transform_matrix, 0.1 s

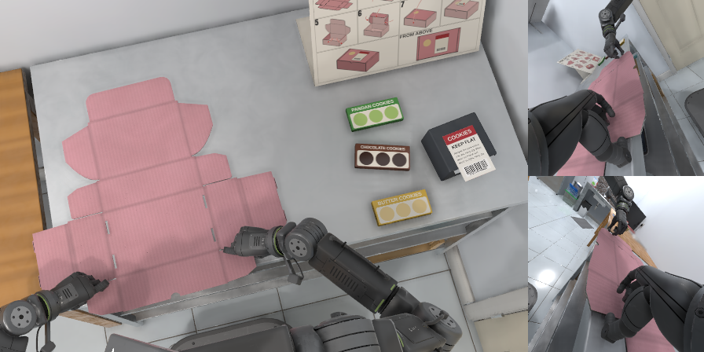R 329 -100 10, 7 19 -98, 29 93 20, 22, tips 12 14 92, 14 61 92, 5 37 62, -8 34 56, -18 33 50. L 316 238 9, 8 -18 -98, -36 91 -20, 23, tips 13 -13 92, 14 -61 91, 5 -37 62, -8 -34 56, -18 -33 50. Base. Camera 83 -88 1402, 28 -7 -96, -23 -97 0
right matrix: -0.954 0.292 0.068 0.329 0.300 0.934 0.193 -0.100 -0.007 0.204 -0.979 0.010; gripper: 0.022; thumb: 0.012 0.014 0.092; index: 0.014 0.061 0.092; middle: 0.005 0.037 0.062; ring: -0.008 0.034 0.056; little: -0.018 0.033 0.050
left matrix: -0.929 -0.361 0.082 0.316 -0.371 0.910 -0.184 0.238 -0.008 -0.201 -0.980 0.009; gripper: 0.023; thumb: 0.013 -0.013 0.092; index: 0.014 -0.061 0.091; middle: 0.005 -0.037 0.062; ring: -0.008 -0.034 0.056; little: -0.018 -0.033 0.050
base: 0.000 0.000 0.000

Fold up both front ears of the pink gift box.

right matrix: -0.949 0.307 0.071 0.336 0.315 0.928 0.199 -0.125 -0.005 0.211 -0.977 0.014; gripper: 0.007; thumb: 0.015 0.020 0.089; middle: 0.005 0.037 0.063; ring: -0.009 0.034 0.056
left matrix: -0.932 -0.354 0.077 0.328 -0.362 0.912 -0.193 0.209 -0.002 -0.208 -0.978 0.013; gripper: 0.008; thumb: 0.015 -0.020 0.089; middle: 0.005 -0.037 0.063; little: -0.017 -0.033 0.050
